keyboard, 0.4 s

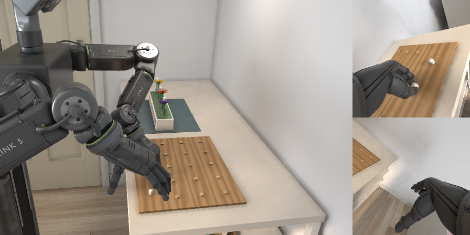R -56 375 480, 0 100 0, 100 0 8, 81, tips 13 -10 103, 18 89 104, 3 90 105, -11 90 102, -24 88 86. L -68 620 900, -1 100 0, -95 0 31, 9, tips 13 -27 105, 20 -48 106, 5 -49 105, -8 -34 53, -18 -33 47. Base. Camera 661, 2 42 91, 100 -4 0

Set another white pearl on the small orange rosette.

L> d3 r36 w77 q4 x9
